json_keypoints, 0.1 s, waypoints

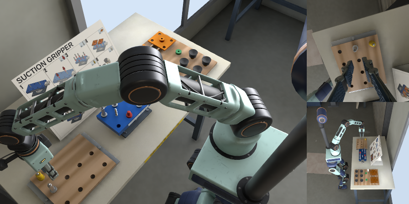R 493 370 942, -1 0 -100, 99 -15 -1, 28. Base. Camera 43 483 1794, 29 -50 -82, -86 -51 0
{"arm": {"points": [493.3, 370.6, 1061.8, 468.7, 373.6, 941.9, 516.4, 366.4, 941.6]}, "base": [0.0, 0.0, 0.000]}

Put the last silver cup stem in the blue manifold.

{"arm": {"points": [494.3, 393.8, 1040.3, 470.5, 398.2, 920.3, 518.2, 390.7, 920.3]}, "base": [-0.5, 0.3, 0.000]}
